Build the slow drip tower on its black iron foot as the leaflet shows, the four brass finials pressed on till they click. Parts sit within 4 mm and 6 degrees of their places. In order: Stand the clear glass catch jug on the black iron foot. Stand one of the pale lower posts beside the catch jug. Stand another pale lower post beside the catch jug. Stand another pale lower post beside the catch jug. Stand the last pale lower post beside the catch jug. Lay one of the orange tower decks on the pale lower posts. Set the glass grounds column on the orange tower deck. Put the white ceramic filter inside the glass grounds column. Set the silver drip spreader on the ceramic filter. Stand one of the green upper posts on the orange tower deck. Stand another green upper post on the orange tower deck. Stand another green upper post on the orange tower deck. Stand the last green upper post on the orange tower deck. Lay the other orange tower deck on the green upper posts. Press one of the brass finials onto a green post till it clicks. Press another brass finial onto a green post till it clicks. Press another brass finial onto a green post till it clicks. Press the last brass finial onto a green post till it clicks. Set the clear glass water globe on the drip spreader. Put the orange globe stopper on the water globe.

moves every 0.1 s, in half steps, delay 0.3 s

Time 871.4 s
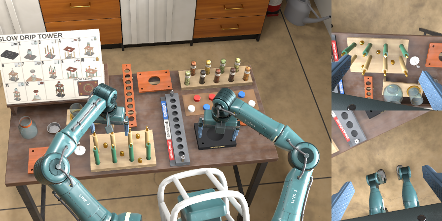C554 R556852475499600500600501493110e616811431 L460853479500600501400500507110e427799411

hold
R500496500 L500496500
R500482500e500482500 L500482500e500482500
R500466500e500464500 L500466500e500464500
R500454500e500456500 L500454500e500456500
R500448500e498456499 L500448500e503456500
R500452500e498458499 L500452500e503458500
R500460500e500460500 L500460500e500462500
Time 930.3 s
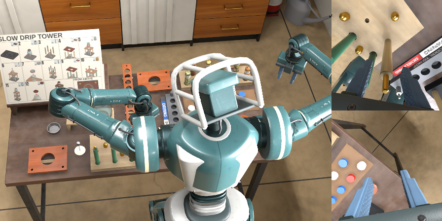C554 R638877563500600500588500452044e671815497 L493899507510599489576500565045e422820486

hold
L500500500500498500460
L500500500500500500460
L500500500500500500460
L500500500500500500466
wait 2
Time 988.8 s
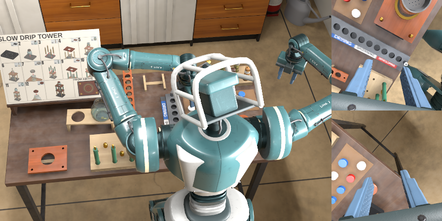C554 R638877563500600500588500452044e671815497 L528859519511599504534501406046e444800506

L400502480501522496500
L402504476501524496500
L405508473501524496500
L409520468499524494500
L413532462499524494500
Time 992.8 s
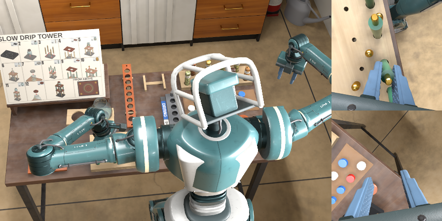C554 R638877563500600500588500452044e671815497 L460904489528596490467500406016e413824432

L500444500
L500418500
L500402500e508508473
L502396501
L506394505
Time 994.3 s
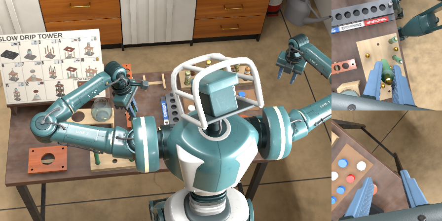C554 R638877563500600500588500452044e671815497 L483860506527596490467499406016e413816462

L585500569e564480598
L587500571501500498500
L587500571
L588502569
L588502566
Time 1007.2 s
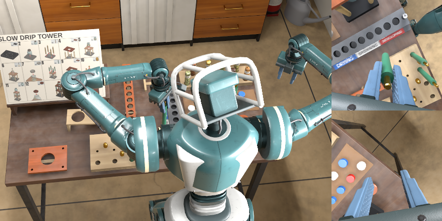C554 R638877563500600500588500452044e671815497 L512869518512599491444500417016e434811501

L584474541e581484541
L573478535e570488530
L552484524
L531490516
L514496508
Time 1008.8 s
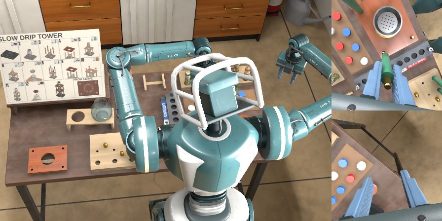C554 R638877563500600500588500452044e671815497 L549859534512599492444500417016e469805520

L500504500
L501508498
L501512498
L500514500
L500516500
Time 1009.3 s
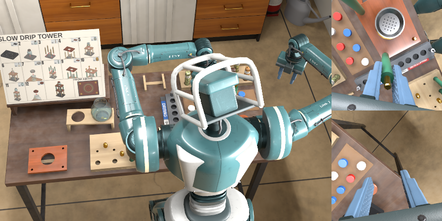C554 R638877563500600500588500452044e671815497 L549861534512599493444501417016e470806520

L500516500
L500516500
L500514500
hold
hold
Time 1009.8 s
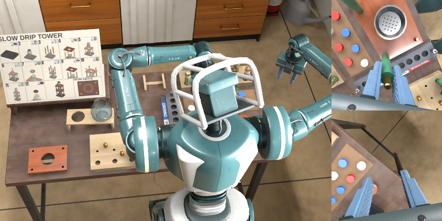C554 R638877563500600500588500452044e671815497 L549865534512599493444501417016e470808520

hold
L500500500500500500517
hold
hold
hold
hold
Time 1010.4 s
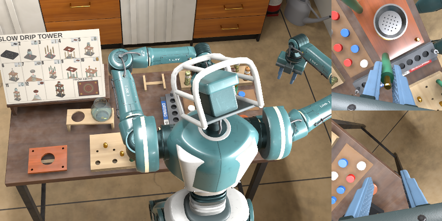C554 R638877563500600500588500452044e671815497 L549866534512599493444501417025e470808520

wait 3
L500488500
L500470500
L500444500
L500422500500502500512
L500412500498508499500
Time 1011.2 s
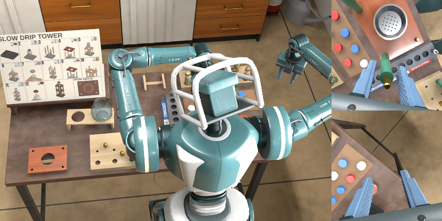C554 R638877563500600500588500452044e671815497 L549865534512599493444501417033e470808520

L495420496498516499500
L479458484497524498500
L460502470497528498500e458506489
L443534459497532498500
L433552452495536496500
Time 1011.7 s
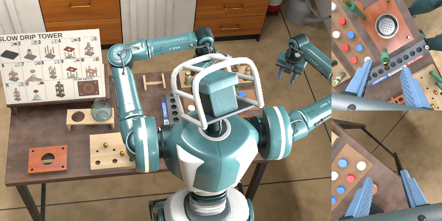C554 R638877563500600500588500452044e671815497 L548844533512599491437501423045e469800518

L427560450495536496500
L427560450495536496500
L429558449494536498500
L429558449494536498500
L429558449494536498500e440534457
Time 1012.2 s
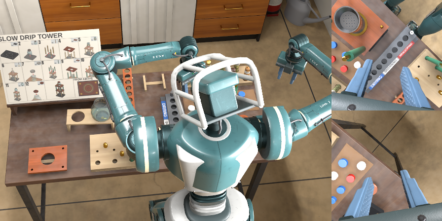C554 R638877563500600500588500452044e671815497 L531855521511598483415501447045e450810513

L426558449496536499500e443528452
L427558450494536501500
L429558451494536501500
L432554454494534501500
L441548458496528499500
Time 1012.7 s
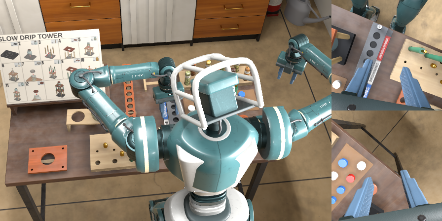C554 R638877563500600500588500452044e671815497 L512870509507597476403501476045e436818503

L457534470497520500500
L473520482499514502500
L489508492
hold
hold
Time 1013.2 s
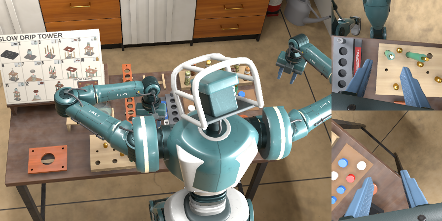C554 R638877563500600500588500452044e671815497 L495884497499596471400500506045e424826489

L500500503
L500502500
L500510493
L501518486
L500528483
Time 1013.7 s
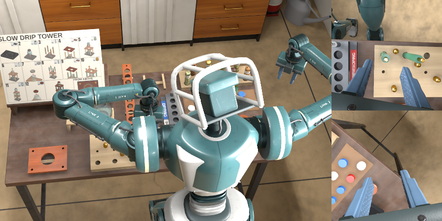C554 R638877563500600500588500452044e671815497 L494885496498596471400500507045e424826489

L501538486
L500542493
L500542497e503510502
L500540500e503512502
L502538501500500500500e503518502
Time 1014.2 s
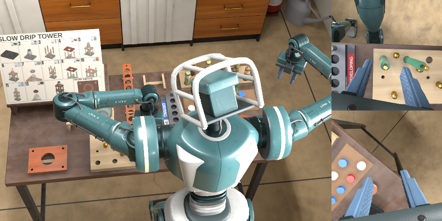C554 R638877563500600500588500452044e671815497 L494893493498596471400500507045e424831488

L500534500
L500526500
L500514500
hold
hold
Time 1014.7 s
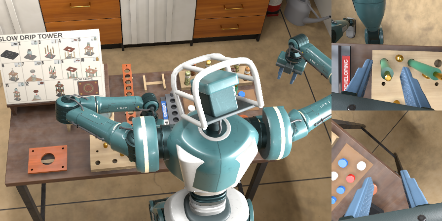C554 R638877563500600500588500452044e671815497 L494903493498596470400500508045e425835488

L500500500500500500460
L500500500500500500460
L500500500500500500460
L500500500500500500467
hold
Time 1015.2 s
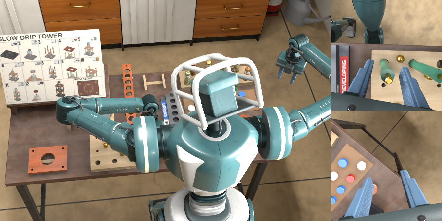C554 R638877563500600500588500452044e671815497 L494904493498596470400500508038e425835488

hold
L500498500
L500488500
L500474500
L500450500
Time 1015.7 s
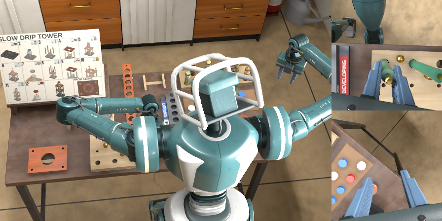C554 R638877563500600500588500452044e671815497 L494904493498595470400500508016e425835488

L500428500500496500500
L500412500500490500500
L500404500500484500500
Re500500500 L507402500499482502500e497448498
L519404502497480500500
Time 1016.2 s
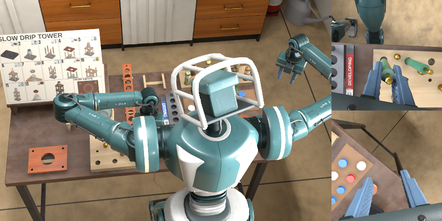C554 R638877563500600500588500452044e671815497 L494888493499596471400500504016e423828487

L546420505497476500500
L572442507498476499500
L591468509498478499500
L601488509498478499500e577478581
L604496508500480500500e581476576
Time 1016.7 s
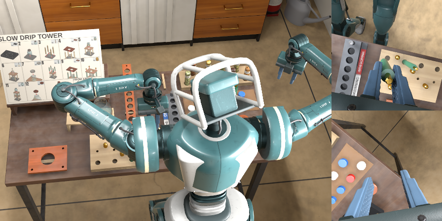C554 R638877563500600500588500452044e671815497 L504865494505596471401500483016e428816494

L603500510501482498500
L603500510501480498500
L603500510500480497500
L603500510500482497500
L603500513500480500500e592486534
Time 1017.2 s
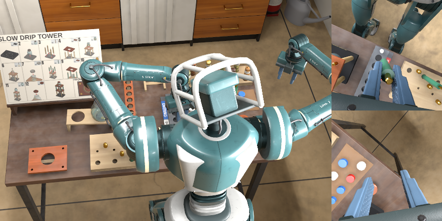C554 R638877563500600500588500452044e671815497 L532863496510596472406499465016e452811514

L602498522501480498500e589482525
L599494532501480498500e584490518
L589490547501480498500e576496512
L583486560501480498500e567498508
L570486563501482498500e558496503
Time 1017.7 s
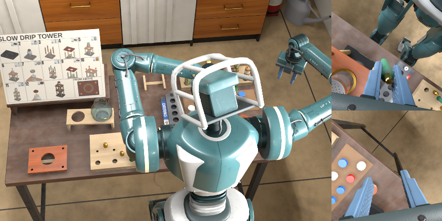C554 R638877563500600500588500452044e671815497 L560863500515596474414499448016e477808522

L557488558501484498500e550494500
L539490545501488498500
L524494528
L510498513500498500500
L502500504500498500500
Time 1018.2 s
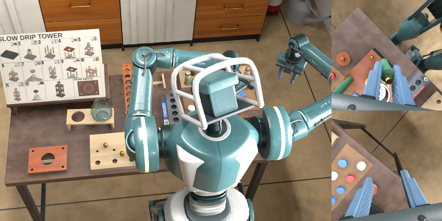C554 R638877563500600500588500452044e671815497 L578859514519595477423500436016e492807523

hold
L499500502
L502500501
L508500503
L516502505502500501500
L516506505
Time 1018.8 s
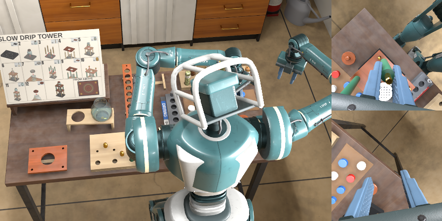C554 R638877563500600500588500452044e671815497 L579859516519595478424500435016e494807523

L512508504
L506506502
L502502501
hold
hold
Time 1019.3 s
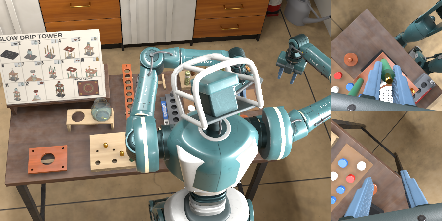C554 R638877563500600500588500452044e671815497 L583860517519596478424500435016e498808522

L500506500
L500512500
L500518500
L500520500
L500520500
L500518500
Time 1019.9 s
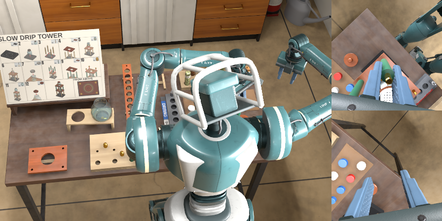C554 R638877563500600500588500452044e671815497 L583862517519596478424500435016e497809523

hold
L500502500
hold
hold
L500500500500500500517
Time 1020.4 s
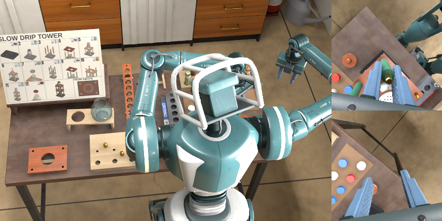C554 R638877563500600500588500452044e671815497 L583866517519596478424500435016e498811523

hold
hold
hold
hold
hold
L502488501
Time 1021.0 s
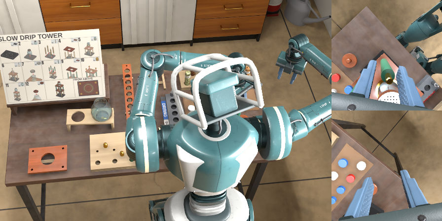C554 R638877563500600500588500452044e671815497 L583866517519596478424500435033e498811523

L502472501
L500448500
L498426499
L497410500500504500500
L490410497500506500512
L458452489500510500500
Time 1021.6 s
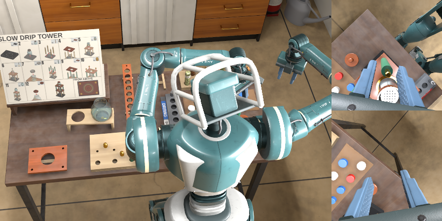C554 R638877563500600500588500452044e671815497 L583855517519596478424500435033e498806522

L423502482500514500500
L406530479500514500500
L403538479500514500500e408522498
L404542478499514502500e406522492
L405542476499512502500e412526487
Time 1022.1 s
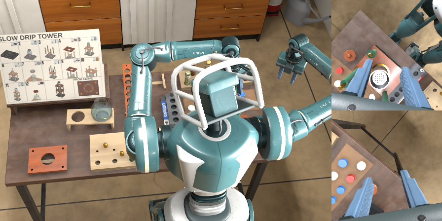C554 R638877563500600500588500452044e671815497 L571845514517596477419501442045e490802521

L404542478499512502500e414530481
L404542478499512502500e412532474
L405542476500514500500e411530465
L407542477500514500500e416528459
L406540479499512502500e421530453
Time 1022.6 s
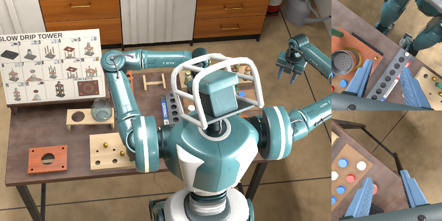C554 R638877563500600500588500452044e671815497 L542857508514596475412500453045e459810517

L406540479499512502500e418526443
L407540477499512502500
L406540479499512502500
L406540479499514502500
L407540477500514500500
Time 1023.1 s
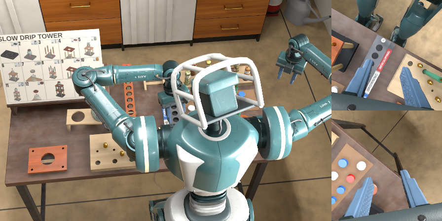C554 R638877563500600500588500452044e671815497 L516868502511596473407501464045e436818503

L406540479502512501500
L407538480502512501500
L414536481499512502500
L425532483499510502500
L447522490500508503500
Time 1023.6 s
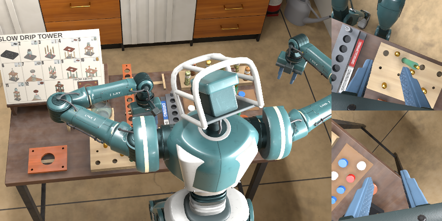C554 R638877563500600500588500452044e671815497 L492879497508596472403501474045e420824483

L468514493
L485506496500502500500
hold
hold
hold
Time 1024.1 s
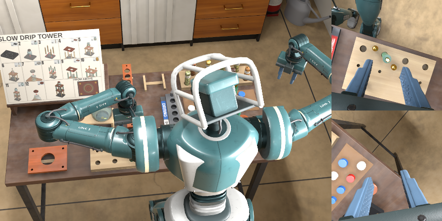C554 R638877563500600500588500452044e671815497 L476885494506596471402500481045e413826465

L502508494
L504518485
L505530484
L505538486e500504500
L503540492
L501540498
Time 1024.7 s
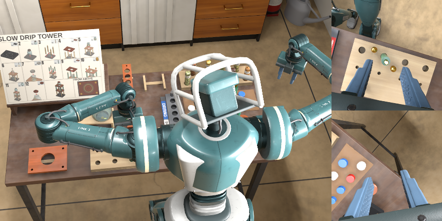C554 R638877563500600500588500452044e671815497 L477888492506596471402500482045e413827463

L500540500
L500540500
L500534500
L500526500
L500514500
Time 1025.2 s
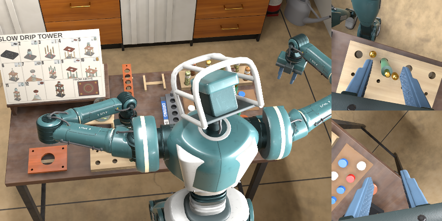C554 R638877563500600500588500452044e671815497 L477899490506595471402500482045e414830465

hold
hold
L500500500500500500460
L500500500500500500460
L500500500500500500460
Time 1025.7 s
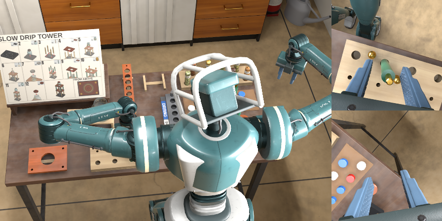C554 R638877563500600500588500452044e671815497 L477904490506595471402500482045e414831466

hold
hold
hold
L500498500
L500486500
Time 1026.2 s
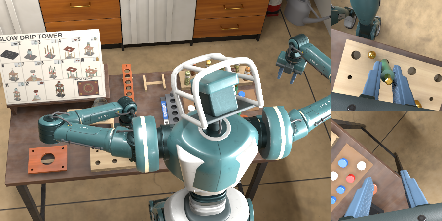C554 R638877563500600500588500452044e671815497 L477904490505596471402500482017e414831466

L500472500
L500448500
L504428501
L534430511
L566444522e521490581
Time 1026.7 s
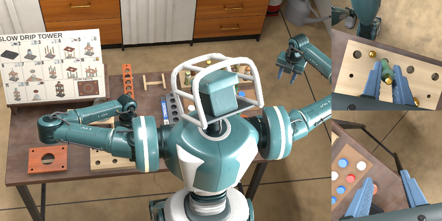C554 R638877563500600500588500452044e671815497 L477899490506596471402500482016e414830465

L584454528e538490606
L590458530e550488610
L591462532e556486605
L591462532e568484599
L591460532
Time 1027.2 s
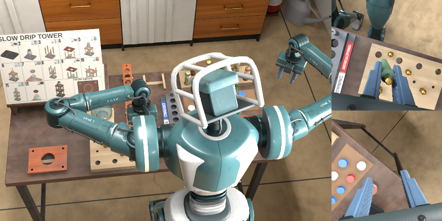C554 R638876564500600500588500452044e671814497 L492883495505596471402500482016e418826479

L590460530
L590460530
L591462532
L591462532
L590460530e585470544
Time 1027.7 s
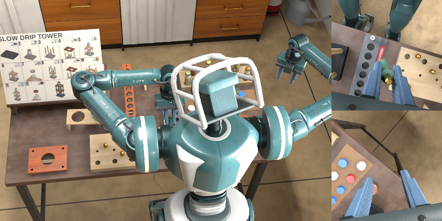C554 R638877563500600500588500452044e671815497 L520871504505596471402500482016e443820509

L582464527
L574468525
L554476518
L532486511
L512496504
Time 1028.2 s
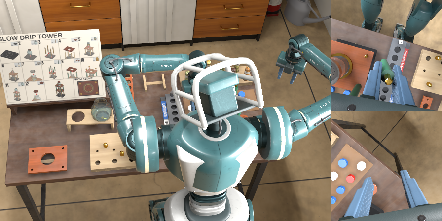C554 R638877563500600500588500452044e671815497 L542861511505596471402499482016e463815519

L502500501
hold
hold
L508500496
L516500492
L518504493
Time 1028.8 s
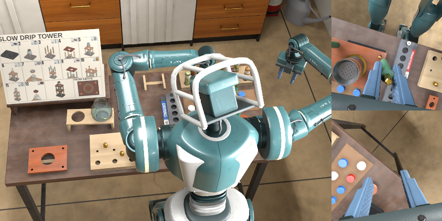C554 R638877563500600500588500452044e671815497 L548859513505596471402500482016e471813521

L514508495
L507506498
hold
hold
L500504500
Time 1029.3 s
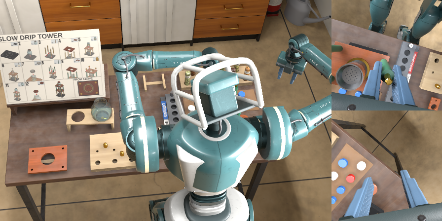C554 R638877563500600500588500452044e671815497 L552860512505596471402500482016e474813522

L500510500
L500514500
L500514500
L501516498
L501516498
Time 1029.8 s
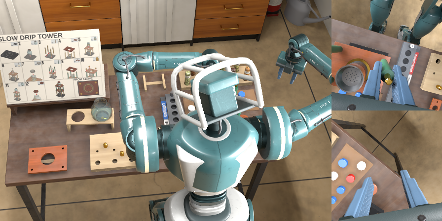C554 R638877563500600500588500452044e671815497 L552861512505596471402500482016e474814522

L500516500
L500514500
hold
hold
L500502500499500502517
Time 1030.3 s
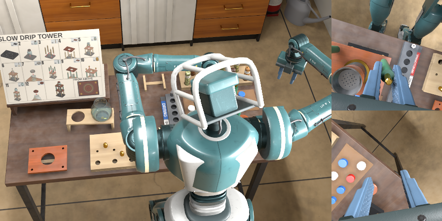C554 R638877563500600500588500452044e671815497 L552866512505596471402500482016e474816523

hold
L500502500500500500500
hold
hold
hold
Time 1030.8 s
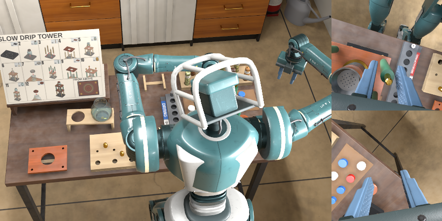C554 R638877563500600500588500452044e671815497 L552866512505596471402499482033e474817523

L500486500
L500470500
L500446500
L500426500
L499410502502494501500e502444491
L493410500503486502521
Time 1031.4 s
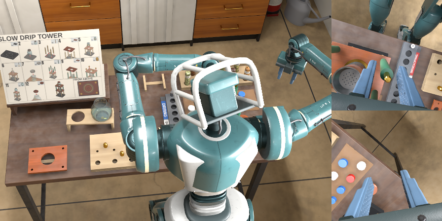C554 R638877563500600500588500452044e671815497 L552862512505596471402499482033e474813522

L462450497504478501500
L431496495504474501500
L411526495504472501500
L406538494503474502500
L406542492503474502500
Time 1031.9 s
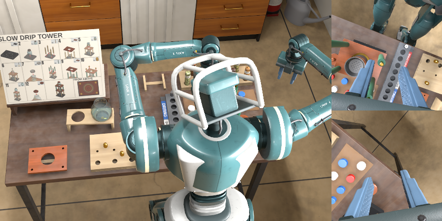C554 R638877563500600500588500452044e671815497 L549843511507596474404499472044e471803520

L405542493505474504500e405518440
L405542493504474505500
L405540493504474505500
L405540493504474505500
L405540493505474504500
